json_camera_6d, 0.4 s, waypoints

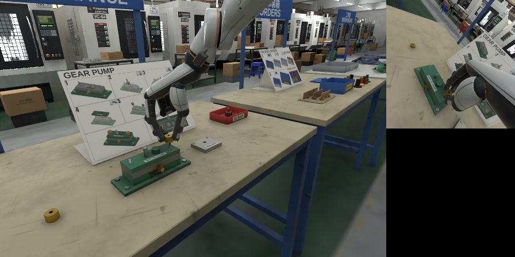R -68 14 620, 4 93 36, -96 -6 26, 15, tips 22 47 177, 35 83 179, 9 84 177, -14 61 79, -31 60 72. Camera 336, -4 -93 -36
{"arm": {"position": [-0.068, 0.014, 0.620], "rotation": [-0.268, 0.357, -0.895, -0.963, -0.063, 0.263], "gripper": 0.015, "thumb": [0.022, 0.047, 0.177], "index": [0.035, 0.083, 0.179], "middle": [0.009, 0.084, 0.177], "ring": [-0.014, 0.061, 0.079], "little": [-0.031, 0.060, 0.072]}}

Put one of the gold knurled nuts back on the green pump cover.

{"arm": {"position": [-0.068, 0.022, 0.624], "rotation": [-0.268, 0.357, -0.895, -0.963, -0.062, 0.263], "gripper": 0.001, "thumb": [0.025, 0.067, 0.171], "index": [0.032, 0.070, 0.174], "middle": [0.008, 0.076, 0.174], "ring": [-0.014, 0.061, 0.079], "little": [-0.031, 0.059, 0.072]}}
